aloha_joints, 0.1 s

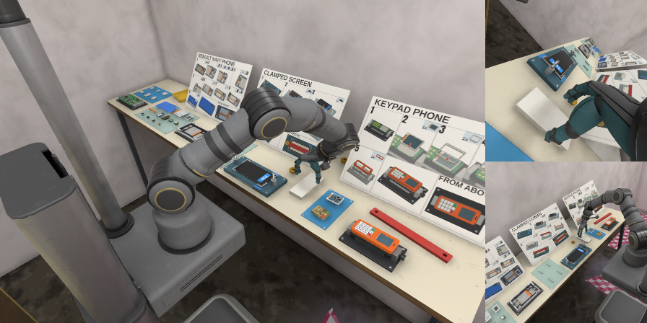R joints 37 52 22 80 -161 -65 60, 495 -69 53, 0 0 -100, 0 100 0, 67, tips 13 0 104, 20 79 105, 6 79 105. Torso joints 565. Base. Camera -142 -497 680, 52 62 -59, 72 -69 -9
[0.641, 0.899, 0.393, 1.402, -2.814, -1.142, 1.044, 0.83, 0.013, 0.000, 0.104, 0.020, 0.079, 0.105, 0.006, 0.079, 0.105, 0.565, 0.000, 0.000, 0.000]

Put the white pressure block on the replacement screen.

[0.629, 0.911, 0.375, 1.406, -2.801, -1.125, 1.030, 0.83, 0.013, -0.001, 0.104, 0.020, 0.080, 0.105, 0.006, 0.079, 0.105, 0.566, 0.000, 0.000, 0.000]
